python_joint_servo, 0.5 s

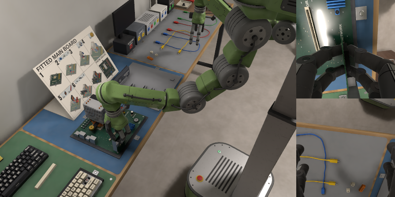R joints 6 -19 77 57 113 156 -2, 479 -236 159, 0 0 -100, -34 94 0, 126, tips 18 -74 147, 18 74 147, -18 74 147, -18 -74 147. L joints 45 7 30 71 122 144 82, 386 510 54, -6 -2 -100, -100 -7 6, 1, tips 19 7 145, 18 -10 146, -18 -5 144, -18 6 145. Torso joints 748. Base. Camera -148 957 930, 46 -56 -69, -78 -63 -2
right.servo_j([0.097, -0.323, 1.342, 1.000, 1.974, 2.718, -0.043])
right.gripper.move(0.126)
right.move_thumb(0.018, -0.074, 0.147)
right.move_index(0.018, 0.074, 0.147)
right.move_middle(-0.018, 0.074, 0.147)
right.move_ring(-0.018, -0.074, 0.147)
left.servo_j([0.783, 0.115, 0.529, 1.233, 2.121, 2.510, 1.425])
left.gripper.move(0.001)
left.move_thumb(0.019, 0.007, 0.145)
left.move_index(0.018, -0.010, 0.146)
left.move_middle(-0.018, -0.005, 0.144)
left.move_ring(-0.018, 0.006, 0.145)
torso.move(0.748)
base.move(0.000, 0.000, 0.000)

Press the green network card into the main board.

right.servo_j([0.091, -0.312, 1.339, 0.991, 1.971, 2.719, -0.039])
left.servo_j([0.782, 0.131, 0.453, 1.243, 2.192, 2.416, 1.498])
left.gripper.move(0.000)
left.move_thumb(0.018, -0.032, 0.115)
left.move_index(0.018, 0.043, 0.096)
left.move_middle(-0.018, 0.041, 0.098)
left.move_ring(-0.018, -0.041, 0.099)
